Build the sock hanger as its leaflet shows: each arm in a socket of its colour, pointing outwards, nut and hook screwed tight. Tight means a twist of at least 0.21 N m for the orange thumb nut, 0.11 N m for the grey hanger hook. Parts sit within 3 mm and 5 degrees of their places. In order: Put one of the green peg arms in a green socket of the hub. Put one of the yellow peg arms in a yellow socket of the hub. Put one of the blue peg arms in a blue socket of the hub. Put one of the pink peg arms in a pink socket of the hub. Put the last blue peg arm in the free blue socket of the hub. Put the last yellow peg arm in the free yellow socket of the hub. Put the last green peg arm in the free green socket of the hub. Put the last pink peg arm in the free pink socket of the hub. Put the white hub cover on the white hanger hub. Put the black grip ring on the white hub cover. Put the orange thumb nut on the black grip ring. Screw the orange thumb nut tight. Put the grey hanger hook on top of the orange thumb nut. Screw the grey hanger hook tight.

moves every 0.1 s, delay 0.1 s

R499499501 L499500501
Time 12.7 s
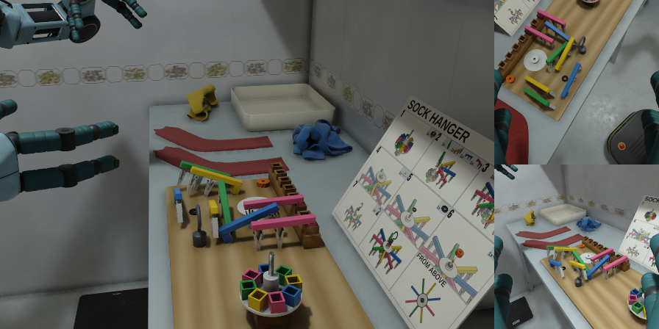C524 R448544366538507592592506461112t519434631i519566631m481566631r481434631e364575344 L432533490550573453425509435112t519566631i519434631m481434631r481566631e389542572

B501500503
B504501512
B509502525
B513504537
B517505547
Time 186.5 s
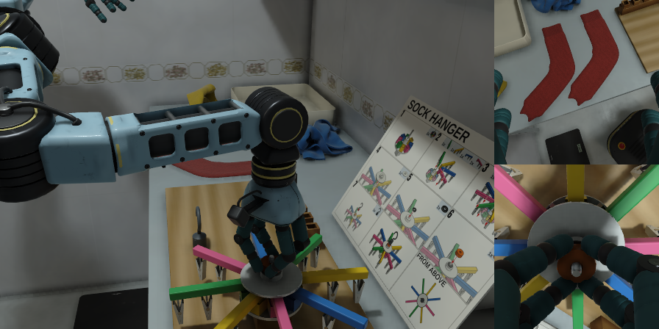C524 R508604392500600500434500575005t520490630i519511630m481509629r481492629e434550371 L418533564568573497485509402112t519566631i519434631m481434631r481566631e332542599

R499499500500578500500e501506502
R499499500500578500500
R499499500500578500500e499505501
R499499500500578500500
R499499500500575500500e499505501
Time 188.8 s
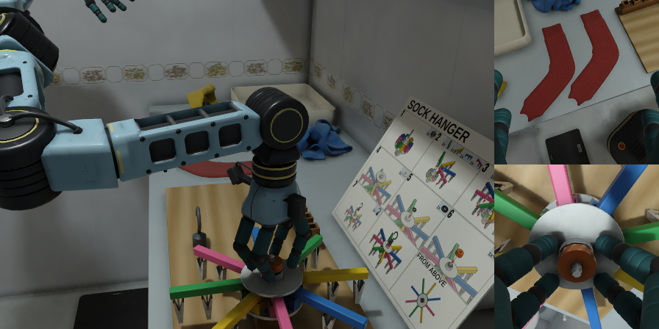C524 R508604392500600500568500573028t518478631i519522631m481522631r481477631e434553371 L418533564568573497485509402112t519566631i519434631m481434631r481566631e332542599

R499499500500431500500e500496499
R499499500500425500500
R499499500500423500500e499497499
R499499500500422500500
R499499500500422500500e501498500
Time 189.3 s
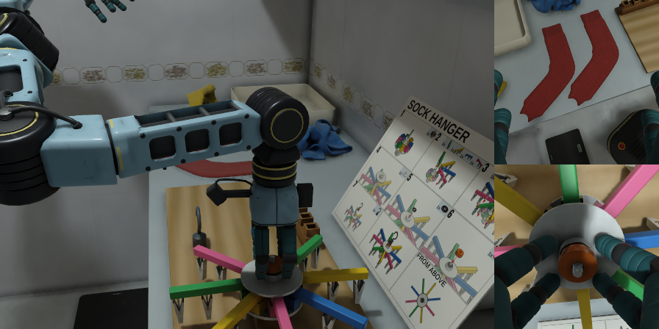C524 R508604392500600500474500597028t518478631i519522631m481522631r481478631e434551371 L418533564568573497485509402112t519566631i519434631m481434631r481566631e332542599

R499499500500422500500
R498499501500422500500e499497499
R498499500500422500500
R499499500500422499500e499498499
R499499500500423499500
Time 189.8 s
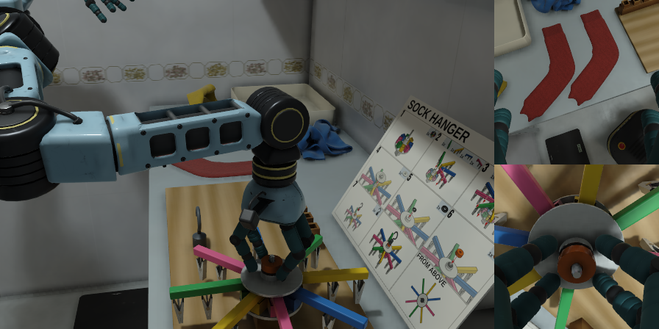C524 R508604392500600500402500522028t518478631i519522631m481522631r481478631e435549371 L418533564568573497485509402112t519566631i519434631m481434631r481566631e332542599

R499499500500423500500e501498500
R499499500500422500500
R499499500500422500500e501498500
R499499500500422500500
R499499500500422500500e500499500
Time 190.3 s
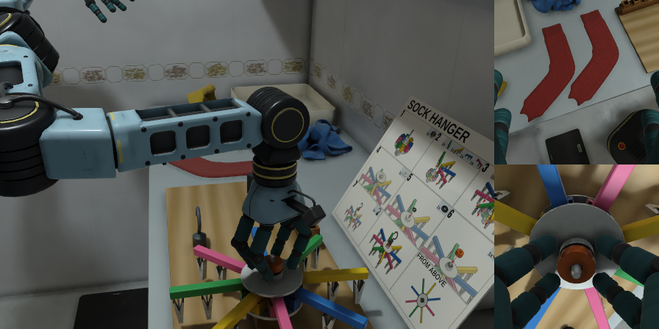C524 R508604392500600500435500424028t518478631i519522631m481522631r481478631e435548370 L418533564568573497485509402112t519566631i519434631m481434631r481566631e332542599

R499499500500422500500
R499499500500422500500
R499499500501422500500e499497499
R499499500501423500500
R498499500500423500500e500501500
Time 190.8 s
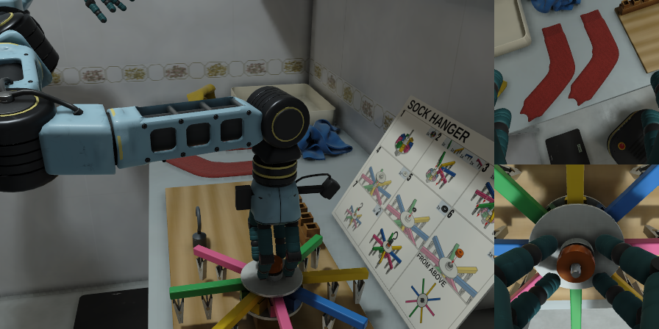C524 R508604392500600500526500403028t518478631i519522631m481522631r481478631e435547370 L418533564568573497485509402112t519566631i519434631m481434631r481566631e332542599

R498499500500422500500
R499499500500422500500
R499499500500422500500e501498500
R499499500500433500500
R499499500500456500500
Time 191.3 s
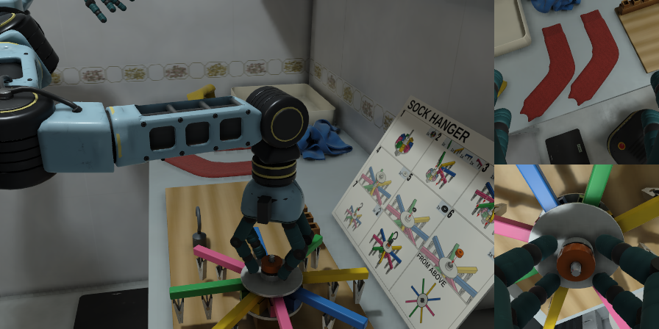C524 R508603392500600500599500486028t518478631i519522631m481522631r481478631e435546370 L418533564568573497485509402112t519566631i519434631m481434631r481566631e332542599

hold
hold
hold
R499499500500499500500
hold
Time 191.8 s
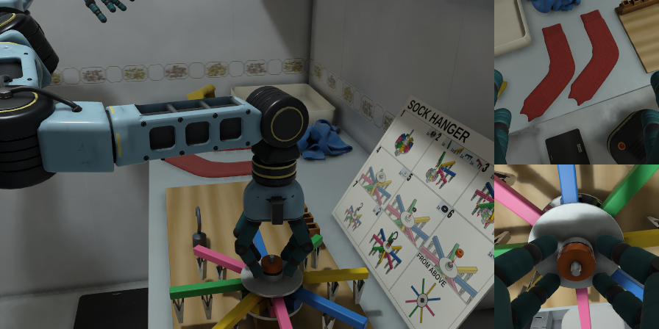C524 R508603392500600500600500505028t518478631i519522631m481522631r481478631e435546370 L418533564568573497485509402112t519566631i519434631m481434631r481566631e332542599

hold
Rt500505500i500496500m500495500r500505500
hold
Rt500505500i500496500m500495500r500505500
Rt500505500i500496500m500495500r500505500
Rt500505500i500496500m500495500r500505500
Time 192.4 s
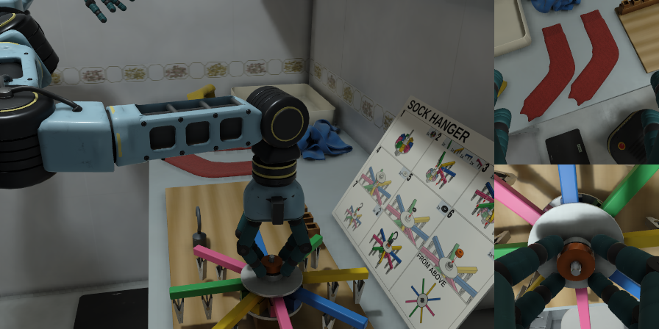C524 R508603392500600500600500506018t518484631i519518631m481516631r481483631e435546370 L418533564568573497485509402112t519566631i519434631m481434631r481566631e332542599

Rt500505500i500496500m500495500r500505500
Rt501500500i500496500m500495500r500505500
Rt500499500i500496500r500504500
Ri500495500m500499500
Rt500504499i500497499m500496498r500504498
R499500501500503500500t500509497i500491496m500489495r500512495
R498500501500522500500t500513495i500485493m500483492r500518492
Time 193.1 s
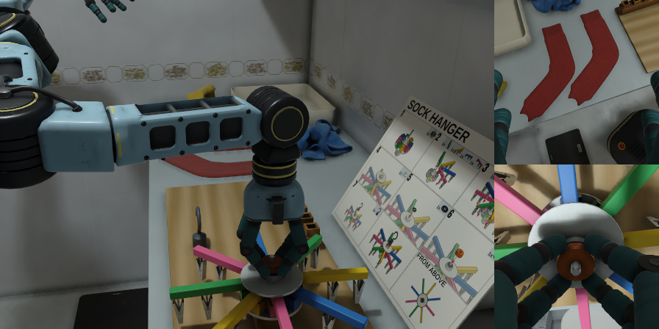C524 R508603392500600500600500505011t519486631i519513631m481511631r481488631e435546370 L418533564568573497485509402112t519566631i519434631m481434631r481566631e332542599

R498500500500546500500t500509496i500488494m500487494r500513494e499502500
R499500500500565500500t500509497i500487495m500490496
R499500500500574499500t499510496i500485493m500489495r500511494e500506501
R499500501500578499500t499511496i500484493m500487494r500513494
R499500501500579499500t499512495i500482492m500485493r500515493
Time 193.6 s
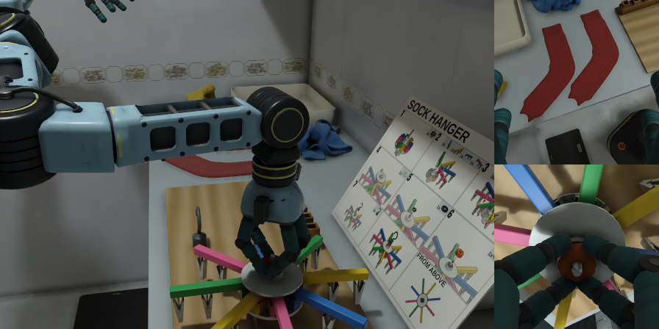C524 R508604392500600500579500439007t519488630i519512630m481508630r481492630e435547370 L418533564568573497485509402112t519566631i519434631m481434631r481566631e332542599

R499500500500580500500e498504500
R499499500500580500500i500483492m500484492r500515492
R499499500500580500500e500505501
R499500500500579500500
R499500500500579499500e500505501
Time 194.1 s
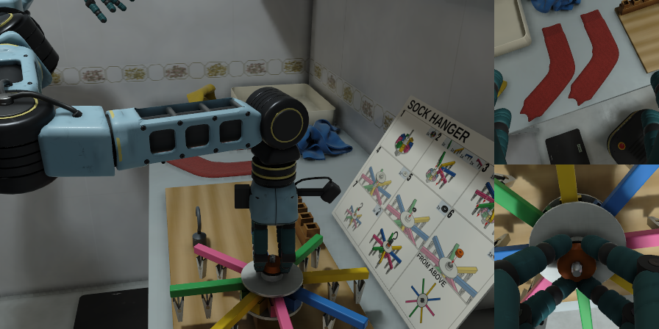C524 R508604393500600500481500402006t519489630i519511630m481507630r481493630e435548370 L418533564568573497485509402112t519566631i519434631m481434631r481566631e332542599

R499500500500579500500
R499499500500580500500e500504501
R499499500500580500500
R499500499500580500500e500505501
R499500499500579500500
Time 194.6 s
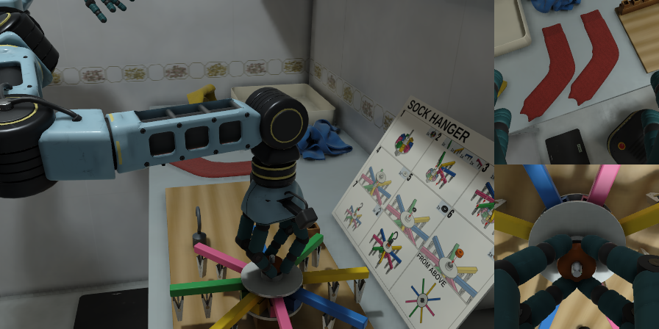C524 R508604393500600500404500472006t519489630i519511630m481507630r481493630e434549370 L418533564568573497485509402112t519566631i519434631m481434631r481566631e332542599

R499499499500579500500e500504501
R499499500500577500500
R499499500500558500500
R499499500500534500500
Rt499510495i500486493m500486493r500513493
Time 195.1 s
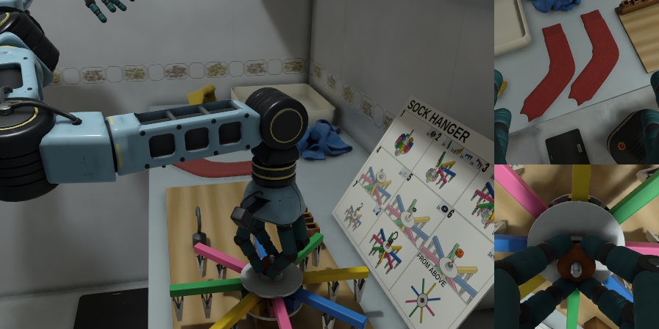C524 R508604393500600500424500565005t519489630i519511630m481507630r481493629e434550371 L418533564568573497485509402112t519566631i519434631m481434631r481566631e332542599

Rt499511495i500484492m500484492r500515492
hold
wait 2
Rt499516493i500477488m500478487r500521488
Rt499518490i500474484m500474483r500525484
R498499499500508500500i500473484e501504501
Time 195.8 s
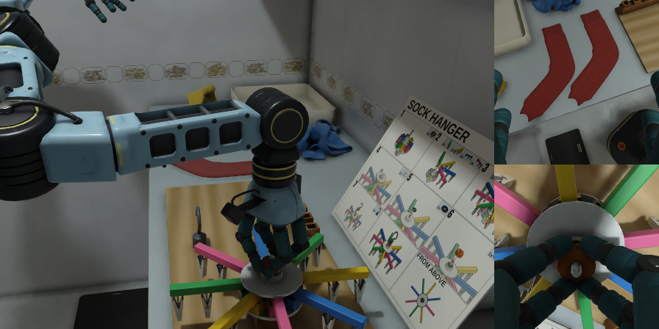C524 R508604393500600500429500570003t520491630i519510630m481506629r481494629e434550371 L418533564568573497485509402112t519566631i519434631m481434631r481566631e332542599

R498499499500524500500
R498499499500540500500t499516492
R499499499500550500500e500504501
R499499499500547500500
R499499499500532500500
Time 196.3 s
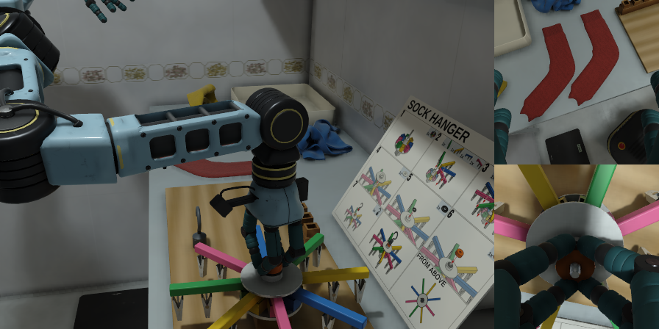C524 R508604393500600500468500595000t520491629i519508629m481507629r481496629e434551371 L418533565568573497485509402112t519566631i519434631m481434631r481566631e332542599

hold
hold
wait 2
Rt499514493i500480488m500478487r500519488
Rt499505498i500492496m500491496r500508496
Rt500499500i500501500m500501500r500499500
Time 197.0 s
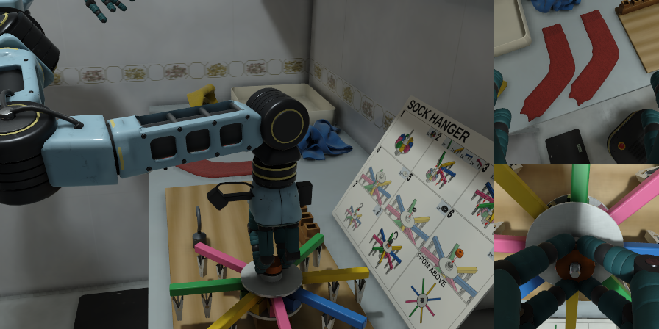C524 R508604393500600500480500598001t520491629i519508629m481507630r481496629e434551371 L418533564568573497485509402112t519566631i519434631m481434631r481566631e332542599

R498499499t500497500i500503500m500503500r500497500
Rt500496500i500504500m500504500r500495500
R498499499500502500500t499487501i500513501m500514500r500482501
Rt499484501i500516501m500517500r500479501
Rt498490501i500517501m500517500r500478501
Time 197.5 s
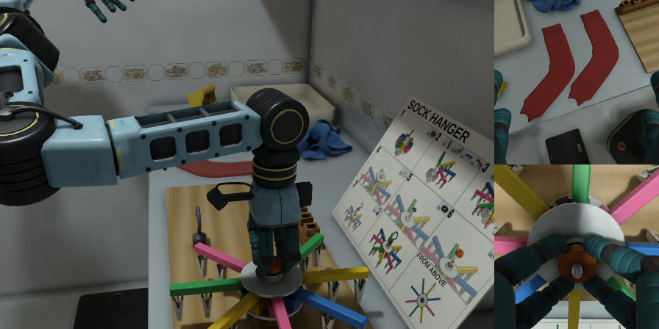C524 R508604392500600500482500598018t520482630i519516630m481516630r481486629e434551371 L418533564568573497485509402112t519566631i519434631m481434631r481566631e332542599

Rt499497501i500507501m500506501r500490501
Ri500500501m500500501r500499501
Rt500501500m500497501r500504501
hold
hold
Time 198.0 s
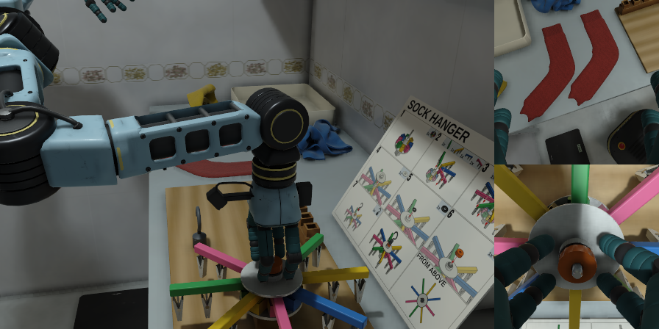C524 R508604392500600500482500598033t519476631i519525631m481525631r481475631e434551371 L418533564568573497485509402112t519566631i519434631m481434631r481566631e332542599

R499494500
R498488501
R496479504499496498500
R493473510498492495500
R485473521496481490500e485508497
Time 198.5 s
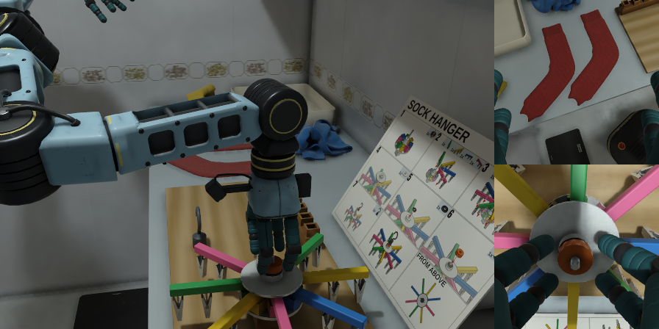C524 R507599394502600499479501598032t519476631i519524631m481524631r481476631e434551371 L418533564568573497485509402112t519566631i519434631m481434631r481566631e332542599

R476478533493471486500e476513496
R468486546490460484500e471513495
R462494555489452484500e473508496
R459500561489446490500e483501496
R457504564491443498500e498495498
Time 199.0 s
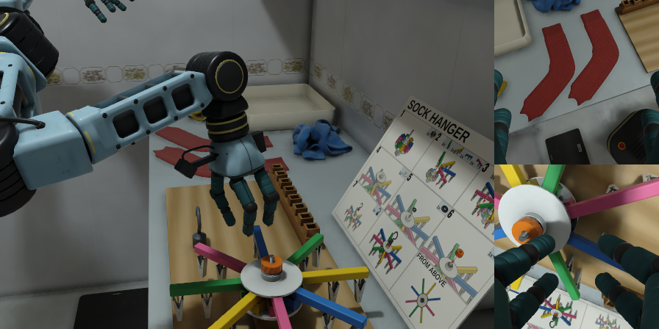C524 R496593411524597493434521572032t519476631i519524631m481524631r481476631e424555369 L418533564568573497485509402112t519566631i519434631m481434631r481566631e332542599

R458507565493443507500e517488501
R459511563495444515500e534481505
R463516558497448519500e544478510
R467520551498453520500e548471513
R474521539499463516500
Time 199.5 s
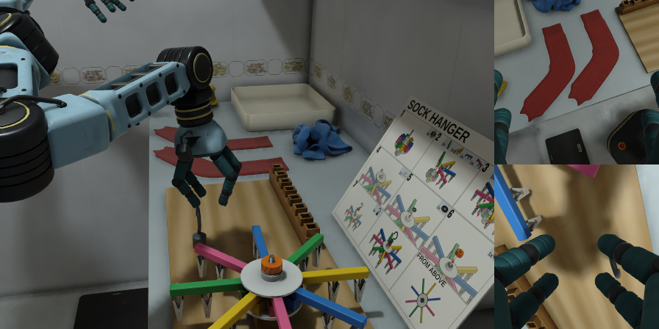C524 R481598436510599499401510506032t519476631i519524631m481524631r481476631e436547371 L418533564568573497485509402112t519566631i519434631m481434631r481566631e332542599

R480518527500474512500
R488512516501485507500
hold
hold
hold
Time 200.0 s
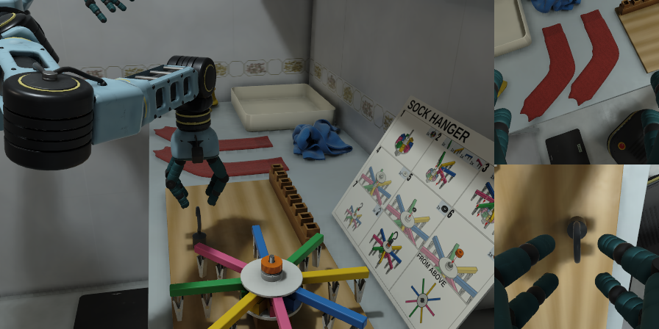C524 R476603443500600500401500483032t519476631i519524631m481524631r481476631e444543374 L418533564568573497485509402112t519566631i519434631m481434631r481566631e332542599

R499500500500500500500
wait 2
R499506499t500494500i500506500m500506500r500494500
R499513499
R499521499
R499525499
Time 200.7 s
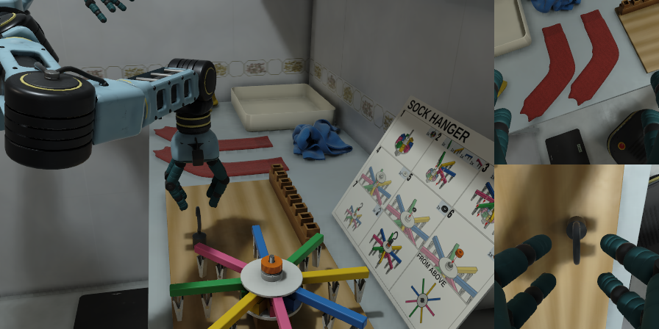C524 R476606443500600500401500483041t519471631i519529631m481528631r481472631e444542374 L418533564568573497485509402112t519566631i519434631m481434631r481566631e332542599

R499523499
R499517499e505494502
hold
hold
R499501500
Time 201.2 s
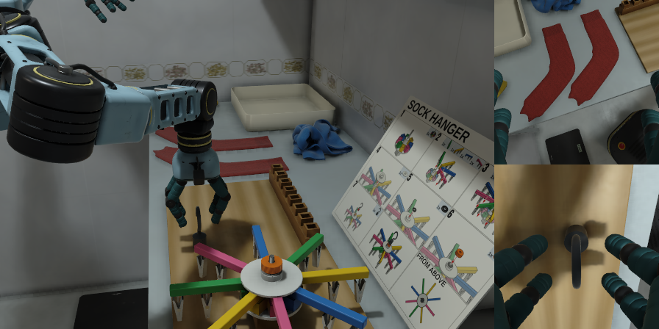C524 R476613443500600500401500483044t519470631i519530631m481530631r481470631e446541375 L418533564568573497485509402112t519566631i519434631m481434631r481566631e332542599

hold
hold
hold
Rt500505500i500494500m500495500r500505500
hold
Rm500495500r500505500
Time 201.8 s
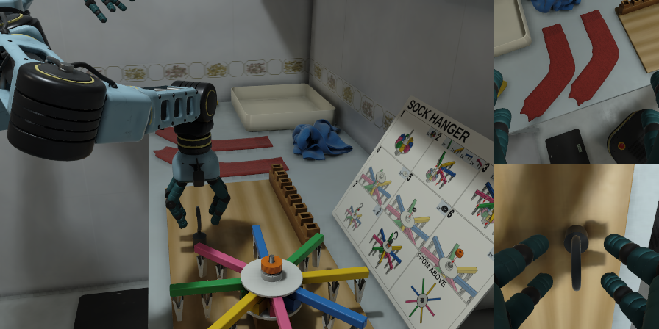C524 R476613443500600500401500483037t519473631i519527631m481527631r481473631e446541375 L418533564568573497485509402112t519566631i519434631m481434631r481566631e332542599

Rt500505500i500494500m500495500r500505500
Rt500505500i500494500m500495500r500505500
Ri500494500m500495500r500505500
Rt500505500i500494500m500495500r500505500
Rt500504500i500494500m500495500r500505500
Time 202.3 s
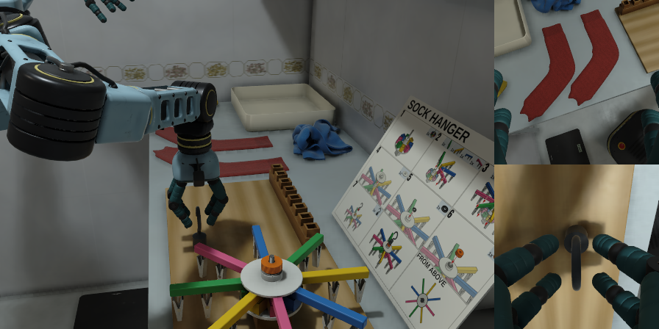C524 R476613443500600500401500483023t519480631i519519631m481520631r481480631e446541375 L418533564568573497485509402112t519566631i519434631m481434631r481566631e332542599

Rt500504500i500494500m500495500r500505500
Rt500504500i500494500m500495500r500505500
Rt500504500i500494500m500495500r500505500
Rt500504500i500494500m500495500r500505500
Rt500504500i500494500m500495500r500505500
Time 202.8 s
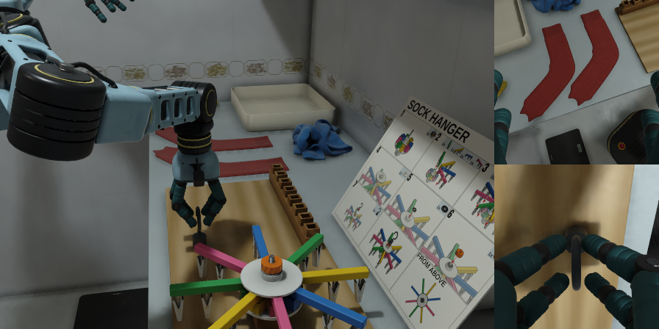C524 R476613443500600500401500483008t519486631i519510632m481513631r481487631e446541375 L418533564568573497485509402112t519566631i519434631m481434631r481566631e332542599

Rt500504500i500494500m500495500r500505500
Rt500502500i500498499m500495500r500505500
Ri500497498m500498499r500502499
Rt500504498i500492496m500493497r500506497
Rt500507497i500487494m500489495r500511495
Rt500509496i500485493m500487494r500513494
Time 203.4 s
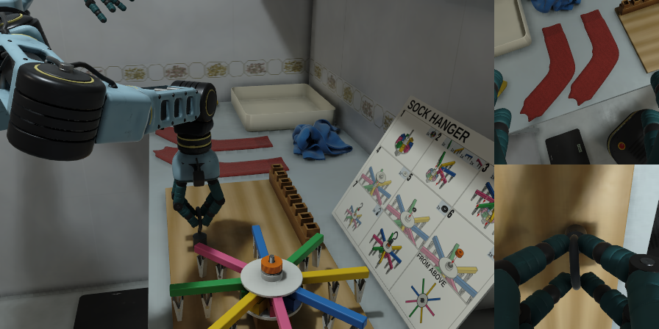C524 R476613443500600500401500483003t519488631i519508631m481510631r481490631e446541375 L418533564568573497485509402112t519566631i519434631m481434631r481566631e332542599

hold
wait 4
R500498500
R499495500
R499490499
R499485499
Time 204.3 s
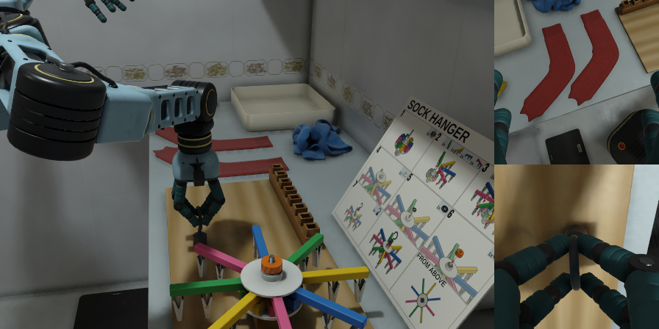C524 R476613443500600500401500483002t519489631i519507631m481509631r481491631e445541374 L418533564568573497485509402112t519566631i519434631m481434631r481566631e332542599

R500477498500498499500
R501470497500495499500
R504463492500486498500
R508458486499475496500
R512458478498462493500e480507492
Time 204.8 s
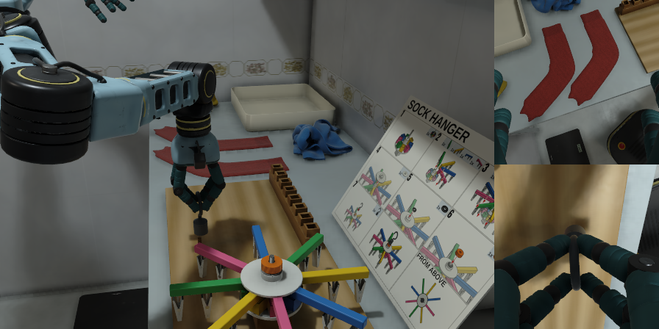C524 R477602441502600501403502475002t519489631i519507631m481509631r481491631e441541372 L418533564568573497485509402112t519566631i519434631m481434631r481566631e332542599

R516462472496452490500e475511490
R518468468493445488500e473512490
R520474466490442487500e473510491
R520480465487440488500e473508492
R520483465484440489500e476505494
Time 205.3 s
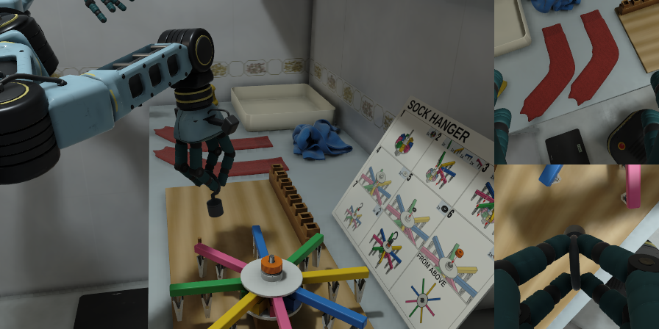C524 R484588430516599499443509419002t519489630i519507631m481509631r481491631e431545368 L418533564568573497485509402112t519566631i519434631m481434631r481566631e332542599

R520486465482440492500e480503495
R519488465481440495500e484499496
R520490465480440498500e488498497
R520492465481440502500e493497498
R521492465482440506500e500495499
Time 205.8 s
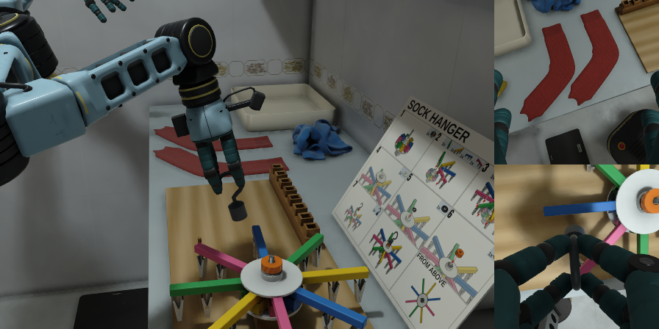C524 R493583416527596495522488403002t519489630i519507631m481509631r481491631e424546367 L418533564568573497485509402112t519566631i519434631m481434631r481566631e332542599

R521493465484440510500e506493500
R521495465487440513500e513491502
R522496466491440515500e519490504
R521497466494442516500e521492505
R520498468497444515500e522492506
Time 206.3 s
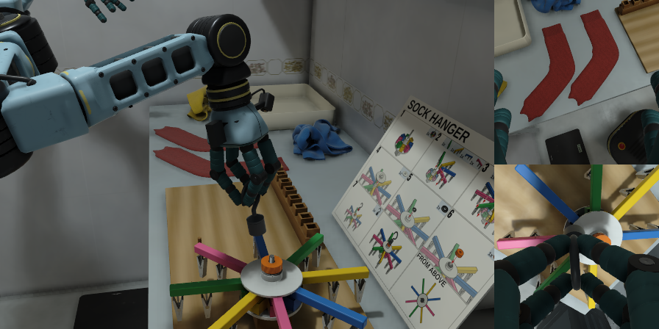C524 R502581402515599495588484455001t519489630i519507631m481509631r481491631e429542368 L418533564568573497485509402112t519566631i519434631m481434631r481566631e332542599

R517500473499451513500t500507497i500487494e522494507
R513501479501462510500e518495506
R508501487501475507500e511497504
R503500493e506496502
R500499498500494501500e503498501
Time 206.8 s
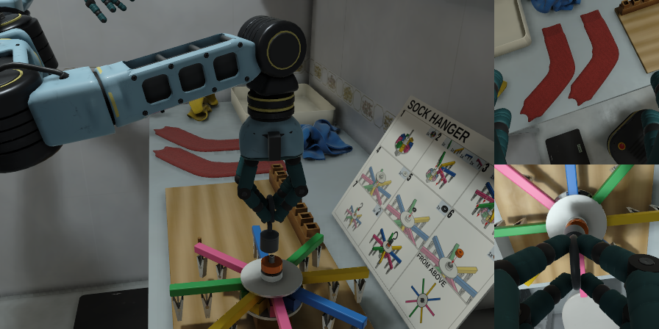C524 R508582393500600500600499510002t519489630i519507631m481509631r481491631e436540370 L418533564568573497485509402112t519566631i519434631m481434631r481566631e332542599

R499499499
hold
hold
R499502500499500498500
R499505500500501497500
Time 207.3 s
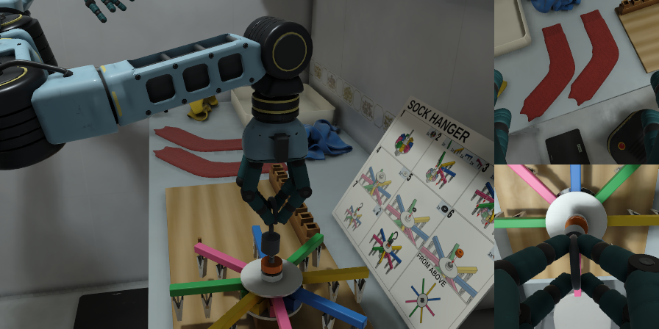C524 R508582392501600500599499513002t519489630i519507631m481509631r481491631e436540370 L418533564568573497485509402112t519566631i519434631m481434631r481566631e332542599

R499508500500503497500
R499509500500509498500
R499507500500526499500
R499504500500546499500
R499502500500562499500e502502501
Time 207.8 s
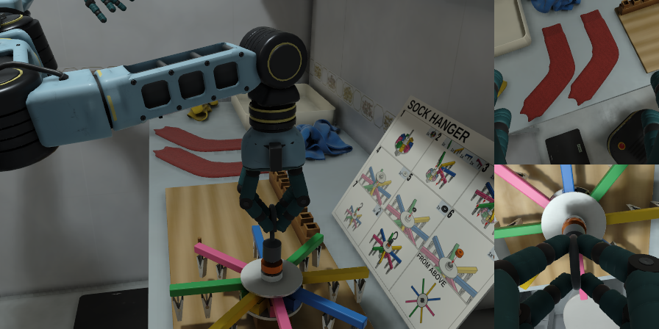C524 R508585392503600499599497489001t519489630i519507631m481509631r481491631e434540369 L418533564568573497485509402112t519566631i519434631m481434631r481566631e332542599

R499502500500570499500
R499501499500574499500
R499501499500576499500e502501501
R499501499500577499500
R499501500500577499500
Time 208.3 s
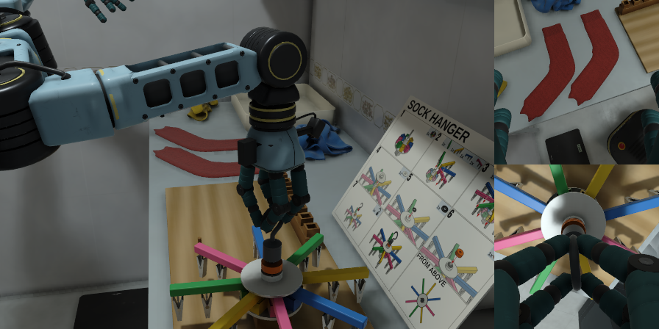C524 R508585392502600497544496410001t519489630i519507631m481509631r481491631e435541369 L418533564568573497485509402112t519566631i519434631m481434631r481566631e332542599

R499502500500577500500e504501502
R499501500500577500500
R499501499500577500500
R499501499500577499500e502501501
R499501499500577499500
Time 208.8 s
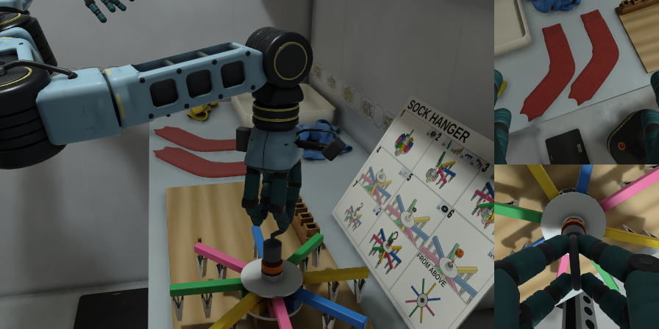C524 R508585392498600497443496418001t519489630i519507631m481509631r481491631e437540370 L418533565568573497485509402112t519566631i519434631m481434631r481566631e332542599

R499501500500577499500
R499501500500577500500e502502501
R499501499500577500500
R499501499500577500500
R499501499500577500500e499503500
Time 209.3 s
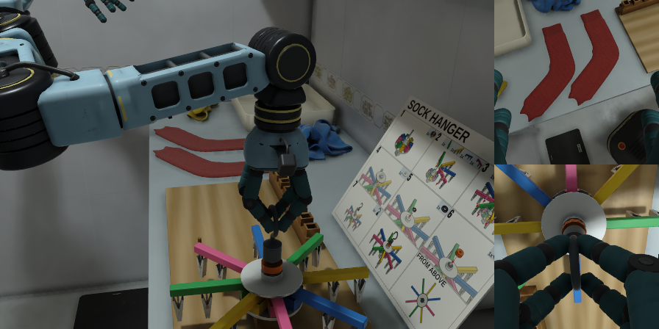C524 R508585392497600499400497500001t519489630i519507631m481509631r481491631e437541370 L418533565568573497485509402112t519566631i519434631m481434631r481566631e332542599

R499501499500577500500
R499501499500577500500
R499501499500578499500
R499501500500578499500e497503499
R499501500500577499500
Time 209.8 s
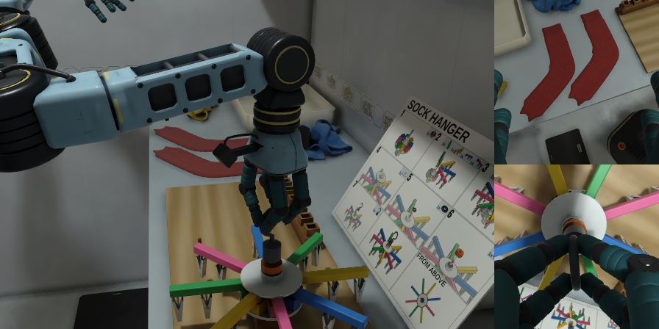C524 R508585392499600502462498592001t519489630i519507631m481509631r481491631e436541370 L418533564568573497485509402112t519566631i519434631m481434631r481566631e332542599

R499501500501577500500i500488495m500487494r500513494
R499501499501577500500e496504499
R499501499501576500500
R499501499500568500500
R499501499500557500500
